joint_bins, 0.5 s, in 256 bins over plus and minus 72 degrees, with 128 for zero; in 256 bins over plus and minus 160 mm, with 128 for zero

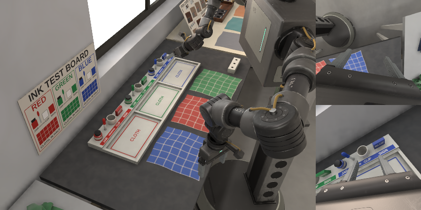R joints 42 75 -109 111 27 -60 -66, 399 -557 106, 59 -43 -68, -67 -73 -12, 58. L joints 97 62 -125 132 -66 -16 -81, 343 381 206, 0 0 -100, 83 55 0, 96. Torso joints 877. Base. Camera 579 1045 1075, -5 -76 -65, -100 6 0

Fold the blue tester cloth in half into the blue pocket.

127 118 163 135 26 114 218 134 123 122 129 124 131 125 149 204 128 128 128 128
